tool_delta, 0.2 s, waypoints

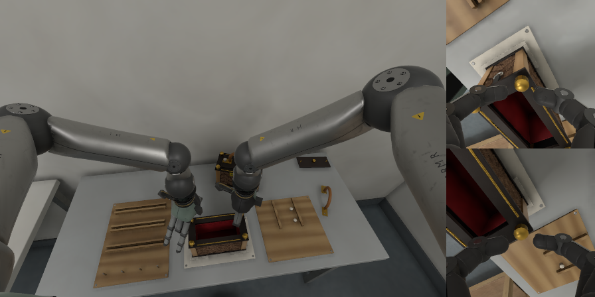R 63 687 307, 0 100 0, 36 0 93, 25, tips 0 -22 128, 23 102 129, 0 21 130, -23 103 129. L -111 687 284, 0 100 0, 46 0 89, 26, tips 0 23 129, 23 -102 129, 0 -21 131, -23 -100 131. Base. Camera 828, 0 75 66, 100 0 0

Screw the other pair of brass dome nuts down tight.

R500500512500500501501t500500500i500499501m500500500r500498501 L500500512500500500499t500500500i500500500m500499500r500498498 B500500500
